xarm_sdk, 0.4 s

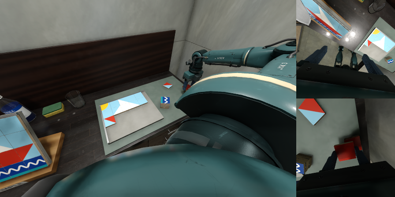R 267 -618 72, 1 0 -100, -34 -94 0, 54. L 462 122 375, 0 0 -100, 1 -100 0, 110. Base. Head -45 46. Camera 86 -57 500, 49 -49 -72, -70 -71 0
right.set_servo_cartesian([266.5, -617.7, 71.9, 179.8, -0.4, -20.0])
right.set_gripper_position(418)
left.set_servo_cartesian([462.2, 121.7, 374.9, -179.8, 0.3, 0.4])
left.set_gripper_position(850)
base.move(0.0, 0.0, 0.0)
head.move(-44.6, 46.0)

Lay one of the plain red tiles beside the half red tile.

right.set_servo_cartesian([299.5, -517.1, 84.9, 179.7, -0.3, -19.5])
right.set_gripper_position(350)
left.set_servo_cartesian([462.3, 121.9, 374.8, -179.8, 0.3, 0.4])
base.move(-0.2, 0.0, 0.0)
